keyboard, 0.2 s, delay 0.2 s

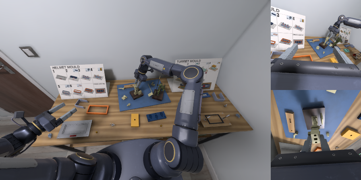R 12 595 539, -30 94 -17, 47 -1 -88, 25. L -361 459 251, 50 22 84, 86 -29 -43, 110. Base. Camera 743, 0 78 63, 100 0 0

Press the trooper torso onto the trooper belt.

R> f2 s1 x25
